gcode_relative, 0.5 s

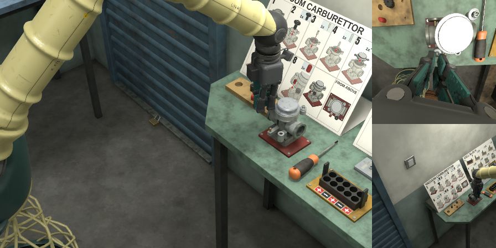R 805 -232 138, -1 1 -100, -12 -99 -1, 8. Camera 175 -1190 1051, 29 70 -65, 90 -42 -5

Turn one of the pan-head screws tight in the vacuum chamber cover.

G91 G1 X14.1 Y15.8 Z-0.8 A-0.5 B0.0 C-58.4 S0.0
